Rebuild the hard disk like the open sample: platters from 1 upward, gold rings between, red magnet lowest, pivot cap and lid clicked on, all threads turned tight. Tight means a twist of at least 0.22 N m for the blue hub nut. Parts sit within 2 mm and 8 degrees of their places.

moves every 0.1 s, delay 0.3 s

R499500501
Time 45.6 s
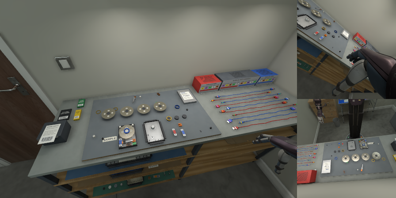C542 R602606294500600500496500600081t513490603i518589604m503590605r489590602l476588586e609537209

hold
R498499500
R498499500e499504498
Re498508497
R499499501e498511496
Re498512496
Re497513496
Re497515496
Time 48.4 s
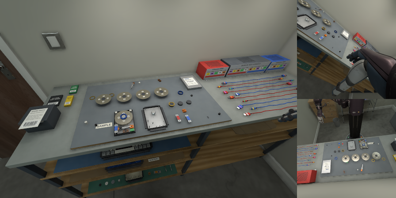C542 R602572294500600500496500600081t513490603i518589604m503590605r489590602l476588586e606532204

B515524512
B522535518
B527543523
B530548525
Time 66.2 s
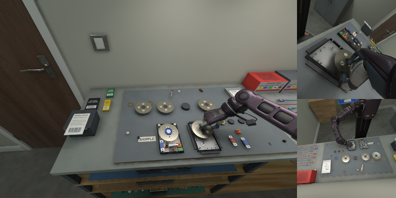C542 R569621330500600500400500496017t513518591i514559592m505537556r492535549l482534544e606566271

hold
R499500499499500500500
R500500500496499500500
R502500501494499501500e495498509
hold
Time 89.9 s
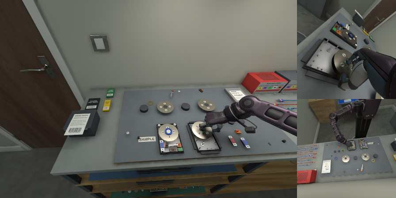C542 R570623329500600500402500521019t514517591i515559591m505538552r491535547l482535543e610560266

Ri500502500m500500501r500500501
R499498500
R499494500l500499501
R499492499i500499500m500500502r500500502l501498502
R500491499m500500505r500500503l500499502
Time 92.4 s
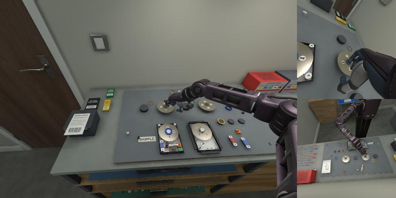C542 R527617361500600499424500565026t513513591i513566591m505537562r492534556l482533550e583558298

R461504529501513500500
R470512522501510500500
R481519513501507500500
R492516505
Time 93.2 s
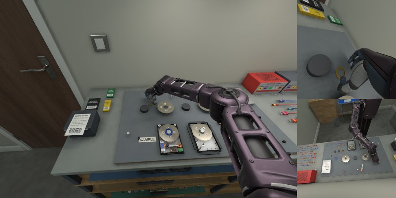C542 R503624380500600500446500584026t513513591i513566591m505537562r492534556l482533550e556562310

hold
R501504499
R501508499
R501509499
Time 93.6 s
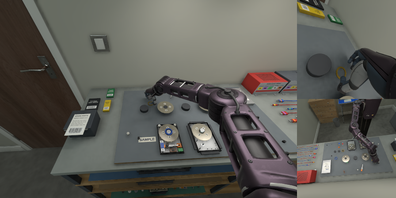C542 R503624380500600500446500584026t513513591i513566591m505537562r492534556l482533550e555562310

R500508499
R500506499500501500500
R499504499
hold
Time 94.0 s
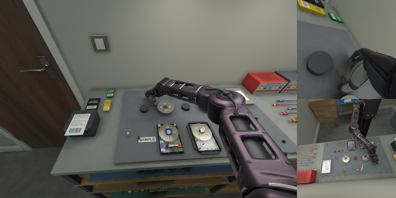C542 R503627380500600500446500584026t513513591i513566591m505537562r492534556l482533550e555565310

hold
Rt501505500i501495501
hold
hold
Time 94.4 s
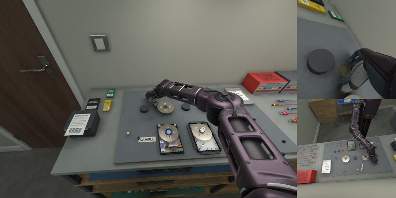C542 R503629381500600500446500584026t513513590i513566591m505537562r492534556l482533550e555565310

Ri500495500
Ri500495500
Ri500495500
Rt500502500i500495500
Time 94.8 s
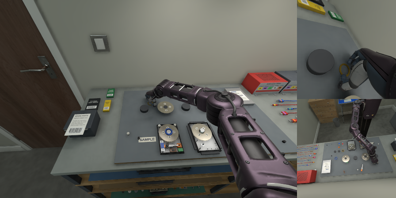C542 R503629381500600500447500584020t514517591i514563592m505537562r492534556l482533550e555565310

Rt500503500i500495500
Rt500501500i500499500
Rt500502499i500497499m500500499r500500499l500500499
R500501499t501504498i501496498m500500497r500500497l500500498
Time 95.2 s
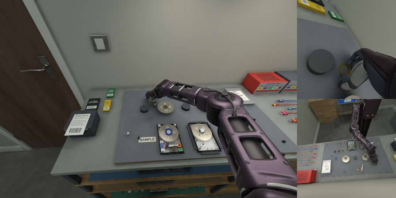C542 R503629381500600500446500584017t514518591i514559592m505537562r492534556l482533550e555565310

Rt500504499
R500498499i501494499m500500497l501500498
R501489498500499500500t500505498i501493498m500500497r500500498l501500498
R505480494500497500500t500506498r500500498
R517478484500493500500t500507498i501492497m500500497r500500498l500500498
R530482474500489500500e545487487
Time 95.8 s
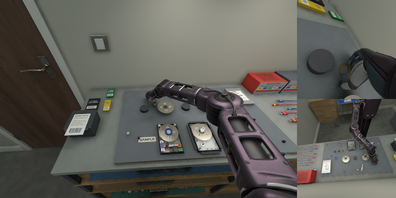C542 R503629380500600500446500584017t514518591i514559591m505537559r492534553l482533548e555565310

R539489467500486500500m500500498r500500498l500500498e551490481
R542496463500483500500m500500498r500500498e551497475
R543499461499482500500e549502470
R544500461499483500500m500501498r500501498l500501498e544503469
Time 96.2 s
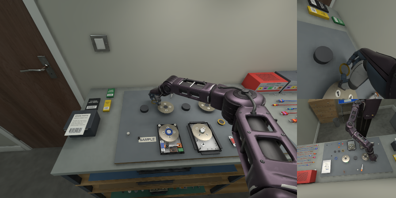C542 R513619373500600501436500577017t514518591i514559592m505537556r492534551l482533546e573558305

R544500462499483500500
R544499461499482500500
R544499461500483500500
R544500462500483500500r500501499l500501499
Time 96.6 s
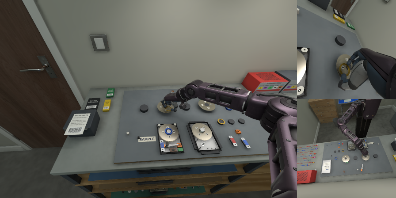C542 R532619357500600500419500559017t514518591i514559592m505538554r492534549l482534544e592559291

R543500463499483500500
R539501466499484500500
R529505474499488500500
R519509483499492500500
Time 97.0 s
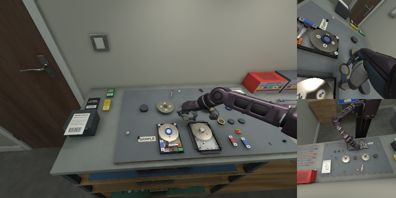C542 R551619340500600501407500536018t514518591i514559592m505538553r492535548l482535543e605560275

R509506492
R502502497
hold
hold
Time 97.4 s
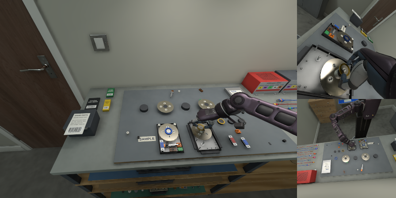C542 R561621331499600500402499522018t514518591i514559592m505538553r492536547l482535543e608561269

hold
R500499500
R501499500
R501500500
hold
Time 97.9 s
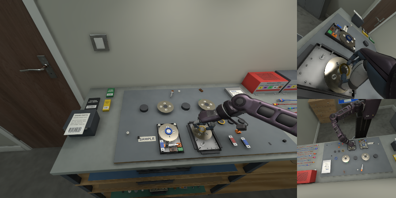C542 R562621330500600500402500521018t514518591i514559592m505538553r492536547l482535543e608561269

R499501499e500498500
R499501499500499500500e500497500
R499502500
R499504500500500500500
